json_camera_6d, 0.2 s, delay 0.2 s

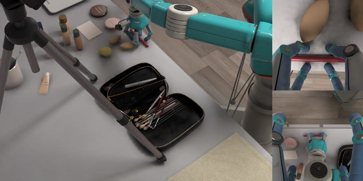R 85 -402 1532, 5 64 77, -19 76 -62, 126, tips 0 -73 123, 72 0 123, 0 72 123, -72 0 123. L 11 -210 1677, 6 64 77, -99 -9 15, 40, tips 0 27 123, 27 0 123, 0 -27 123, -26 0 123. Camera 1175, -5 -64 -77
{"right": {"position": [0.085, -0.402, 1.532], "rotation": [0.979, 0.117, -0.165, -0.195, 0.762, -0.617], "gripper": 0.126, "thumb": [0.000, -0.073, 0.123], "index": [0.072, 0.000, 0.123], "middle": [0.000, 0.072, 0.123], "ring": [-0.072, 0.000, 0.123]}, "left": {"position": [0.011, -0.210, 1.677], "rotation": [-0.160, 0.767, -0.621, -0.985, -0.088, 0.146], "gripper": 0.040, "thumb": [0.000, 0.027, 0.123], "index": [0.027, 0.000, 0.123], "middle": [0.000, -0.027, 0.123], "ring": [-0.026, 0.000, 0.123]}}

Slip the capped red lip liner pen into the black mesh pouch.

{"right": {"position": [0.085, -0.402, 1.532], "rotation": [0.979, 0.117, -0.164, -0.195, 0.762, -0.617], "gripper": 0.126, "thumb": [0.000, -0.073, 0.123], "index": [0.072, 0.000, 0.123], "middle": [0.000, 0.072, 0.123], "ring": [-0.072, 0.000, 0.123]}, "left": {"position": [0.011, -0.206, 1.682], "rotation": [-0.159, 0.767, -0.621, -0.986, -0.088, 0.144], "gripper": 0.040, "thumb": [0.000, 0.027, 0.123], "index": [0.027, 0.000, 0.123], "middle": [0.000, -0.027, 0.123], "ring": [-0.026, 0.000, 0.123]}}
